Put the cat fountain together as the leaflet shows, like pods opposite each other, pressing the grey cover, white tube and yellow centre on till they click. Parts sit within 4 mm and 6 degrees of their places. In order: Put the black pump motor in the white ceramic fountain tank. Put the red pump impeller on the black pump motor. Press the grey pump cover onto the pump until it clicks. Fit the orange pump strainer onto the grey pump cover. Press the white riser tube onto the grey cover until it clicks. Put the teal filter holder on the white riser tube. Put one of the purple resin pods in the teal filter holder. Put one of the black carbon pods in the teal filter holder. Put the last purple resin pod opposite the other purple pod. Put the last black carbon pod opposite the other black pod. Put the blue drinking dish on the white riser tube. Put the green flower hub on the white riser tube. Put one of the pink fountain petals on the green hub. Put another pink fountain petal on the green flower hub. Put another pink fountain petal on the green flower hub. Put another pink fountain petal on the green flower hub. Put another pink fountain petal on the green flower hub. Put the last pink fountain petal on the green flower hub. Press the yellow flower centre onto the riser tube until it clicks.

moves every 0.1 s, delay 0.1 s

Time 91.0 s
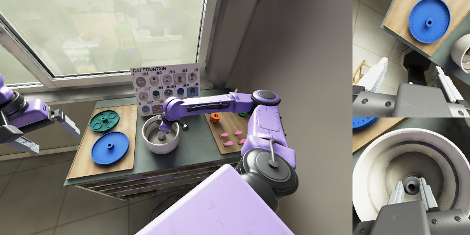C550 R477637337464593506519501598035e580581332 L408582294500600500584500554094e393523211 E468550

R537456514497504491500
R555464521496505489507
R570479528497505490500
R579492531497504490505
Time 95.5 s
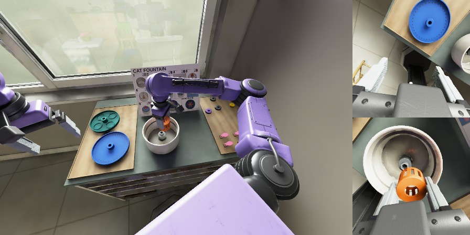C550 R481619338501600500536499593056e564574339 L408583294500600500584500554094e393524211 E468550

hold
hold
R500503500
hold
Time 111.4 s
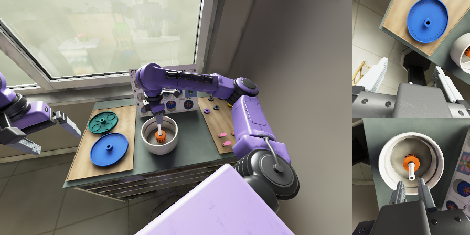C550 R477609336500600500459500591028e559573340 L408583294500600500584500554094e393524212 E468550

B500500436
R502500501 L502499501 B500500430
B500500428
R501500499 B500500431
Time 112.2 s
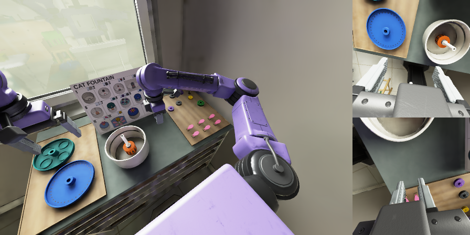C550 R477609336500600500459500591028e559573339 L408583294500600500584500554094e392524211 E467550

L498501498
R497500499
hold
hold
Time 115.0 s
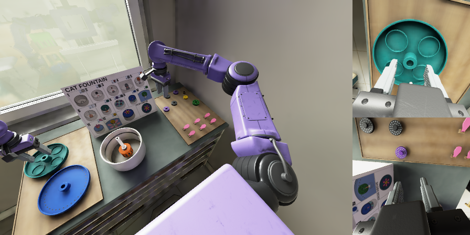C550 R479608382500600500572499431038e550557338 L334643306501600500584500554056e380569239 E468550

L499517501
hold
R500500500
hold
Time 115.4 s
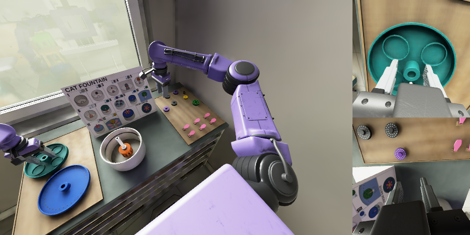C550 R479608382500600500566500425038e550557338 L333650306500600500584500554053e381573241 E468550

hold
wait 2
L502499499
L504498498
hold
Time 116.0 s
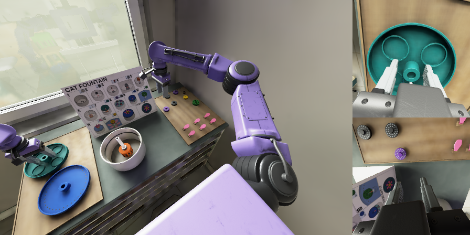C550 R479608382500600500566500425038e550557338 L333650306500600500584500554053e381573241 E468550

L502499498500500500460
L501500499500500500460
L500500500500500500460
L500500500500500500490
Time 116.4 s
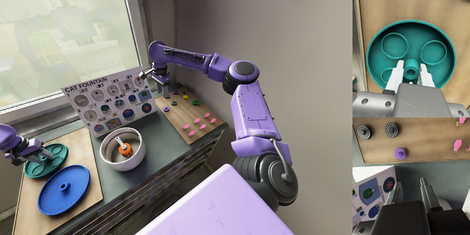C550 R478608382500600500566500425038e550557338 L334649306500600500584500554031e380572239 E468550

L500498500500500500490
L501491500500500500490
L503481500
L514464502500501500500
L529450503
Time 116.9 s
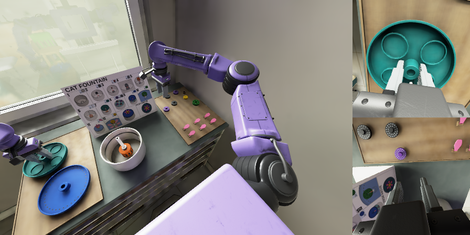C550 R479608382500600500566500425038e550557338 L334646306500600500584500554031e380570239 E468550

L547444505499502500500e498456477
L562446505499502499500
L573453506499502499500
L579459507499502499500
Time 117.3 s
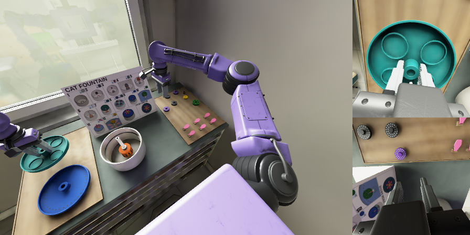C550 R478608382500600500566500425038e550557338 L349630308499600500585500552031e379557232 E468550

L582465507e511465491
L584468507500502499500e513469496
L585470507500502499500e516471501
L585470508500502500500e520471506
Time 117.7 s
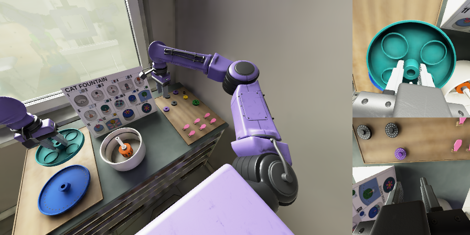C550 R478608382500600500566500425038e550557338 L374619310500600500586500551031e382545229 E468550

L585471508499502500500e523472511
L586471508499502500500e526473514
L587474508
L586478508500502499500
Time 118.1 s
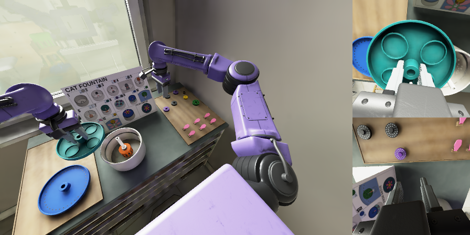C550 R478609382500600500566500425038e550557338 L401610313499600500587501549031e389536231 E468550

L582486507500502499500e532482521
L573495506500503499500e528488521
L554506505e520496519
L534513503
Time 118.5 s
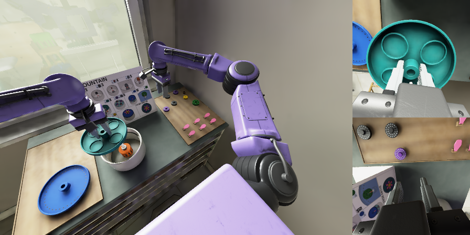C550 R478608382500600500566500425038e550557338 L426605315500600500588500547031e399530237 E468550

L517512502
hold
hold
hold
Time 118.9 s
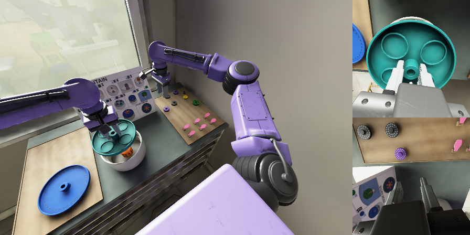C550 R479609382500600500566500425038e550557338 L432609316500600500589500546031e402530241 E468550

hold
hold
L500505499500501500500
L500510499
L500512499
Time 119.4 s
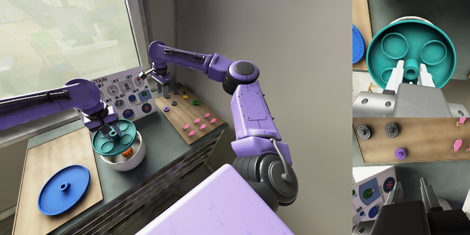C550 R478609382500600500566500425038e550557338 L432610316500600500589500546031e402530241 E468550

L500511500
L500508500
L501506500
hold
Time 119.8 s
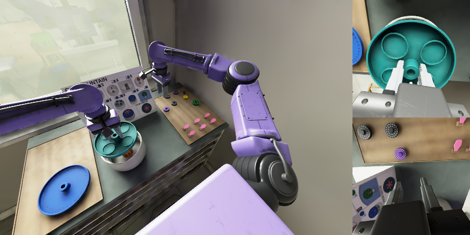C550 R478609382500600500566500425038e550557338 L432613316500600500589500546031e402531242 E468550

hold
hold
L500500500
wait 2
L500511499
L500523499
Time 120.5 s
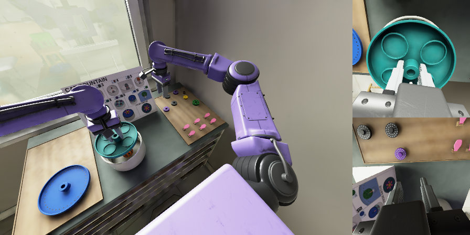C550 R478609382500600500566500425038e550557338 L433614316500600500589500546031e402531243 E468550

L500533499e496514510
L500536500
L500536500
L500535500
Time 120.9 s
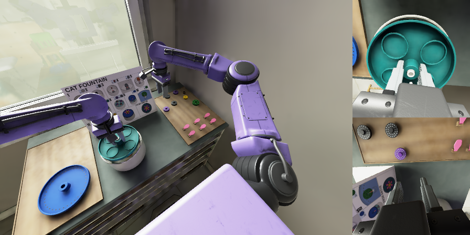C550 R478608382500600500566500425038e550557338 L433623316500600500589500546031e401535245 E468550

L500528499
L500520499
hold
hold
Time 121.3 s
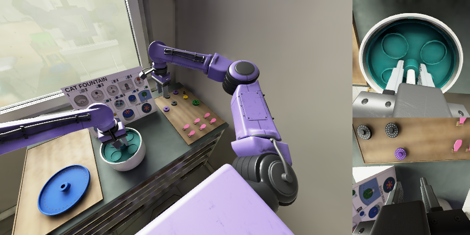C550 R478608382500600500566500425038e550557338 L433632316500600500589500546031e401538248 E468550

L500501500
hold
hold
R501506506 L500501499500500500510
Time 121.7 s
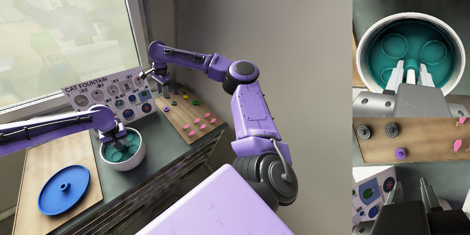C550 R478608382500600500566500425038e550557338 L432633316500600500589500546031e401539249 E468550

R502514514 L500499499
R503532525500499500500 L500491500e498499497
R504550531 L500479501e498494493
R504568530501498499500 L500460501e499487488
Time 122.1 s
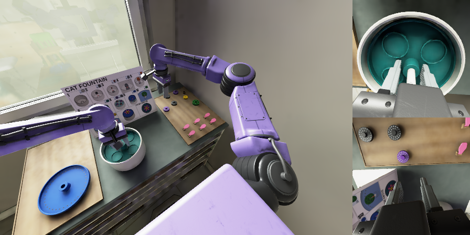C550 R479614387500600500567500425038e549558339 L433632316500600500589500546041e401538249 E468550

R504577524 L498445500500497500504
R503576515e489537504 L490443496499483500500
R502567508501499500500 L479450491499466500503
R501551504 L457463483499454500500
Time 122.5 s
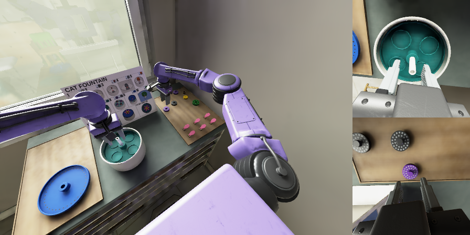C550 R480637394501600499568499426038e543569340 L431617315500600500585500553048e401533243 E468550

R500536502 L437474476500450500500e489480460
R500521500 L422483471500454500500e481488456
L416488468500459500504e478495457
L413492467499463500500e479499460
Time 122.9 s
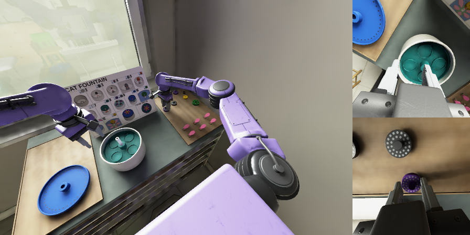C550 R480649395501600500568499427038e541576341 L412608308500600501547499588052e399526231 E468550

R500501500 L413495467499465500500e481503464
L413497467499465500500e483505468
L414499467499464501506e486506474
L417502469499458501500e490505481
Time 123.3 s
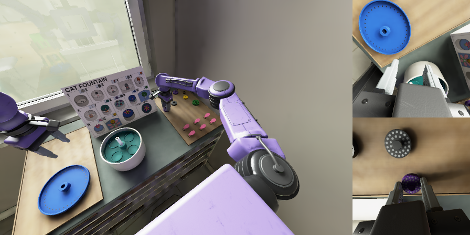C550 R480649395501600500568500427038e542576341 L384606298501600500509500600058e392526219 E468550

L425505471499453501500e493504489
L445506479500456501500
L467507488500464501500
L485505494500478501500
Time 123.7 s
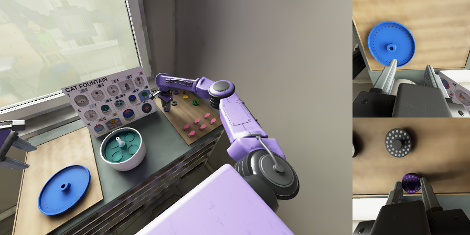C550 R480649395501600500568500427038e542576341 L363608290501600500462500592058e390528215 E468550

hold
L498501499
hold
hold
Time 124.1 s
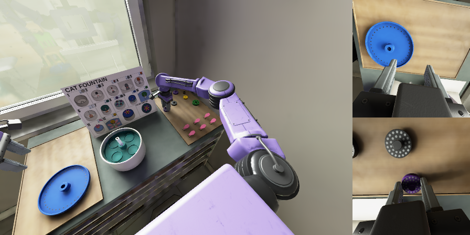C550 R480649395501600500568500427038e542576341 L360608289500600500449500586058e390527215 E468550

R500500499
R501500499500500501462
R501500499
hold
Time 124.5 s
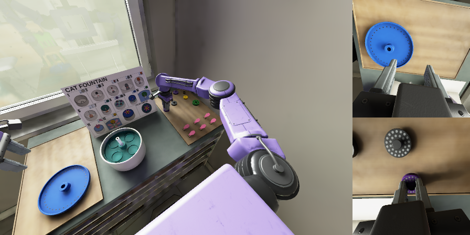C550 R480649394500600500568500427013e542576341 L360609289500600500449500586058e390527215 E468550

R500500500500500500500
R500498500
R500491500500499500500
R500479499500498500500
R499459497500495500500e506483500
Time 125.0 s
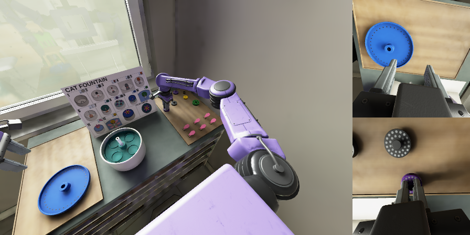C550 R480649394500600500568500427012e542576341 L360609289500600500449500586058e390527215 E468550

R496439494500491500500e505477500
R491426486500487500500e506471498
R484421477499484499500e502468495
R476426464499483499500e498467494
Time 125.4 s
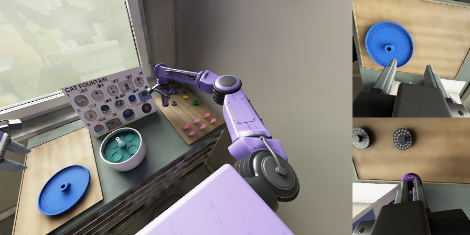C550 R479633393499600501574501433012e545569340 L360609289500600500449500586058e390527215 E468550

R468434452499482499500e494469493
R461448441500483499500e490472493
R456462433500483500500e485478494
R453475428499484500500e480481493
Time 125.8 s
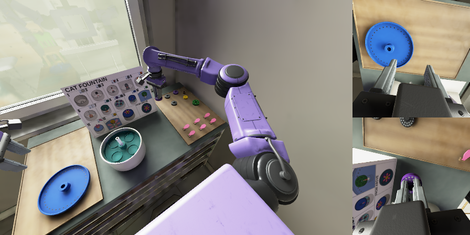C550 R470611380500600501585500448012e544559339 L360608289500600500449500586058e390527215 E468550

R451486425499485500500e474485493
R451495423499486500500e469488492
R451504423499486500500e465494492
R453516426500485500500e462501492
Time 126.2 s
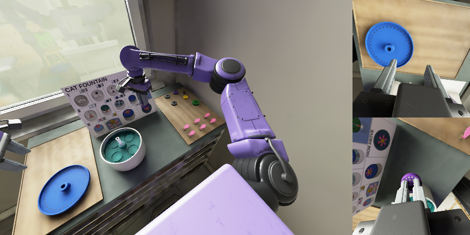C550 R455605357500600500593500463012e536554337 L360608289500600500449500586058e390527215 E468550

R455529431500484500500e462511493
R464546444500482500500
R473557458499483501500
R484554474499486501500e482529501
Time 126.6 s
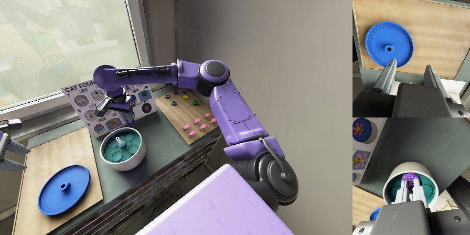C550 R441612335501600501598499479012e524555334 L360608289500600500449500586058e390527215 E468550

R492543487499490501500
R497526495
hold
hold
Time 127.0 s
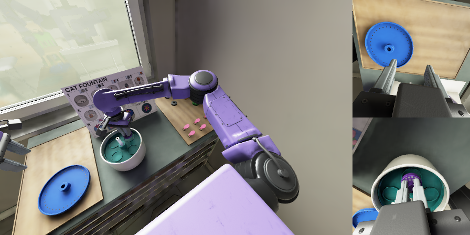C550 R436627328500600500600500492012e520563334 L360609289500600500449500586058e390527215 E468550

hold
R500501500
hold
R501502500
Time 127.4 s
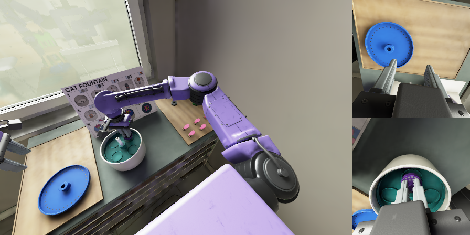C550 R436628328500600500600500493012e520564335 L360609289500600500449500586058e390527215 E468550

R501506500501500500500
R501509500
R501510500
R500509500
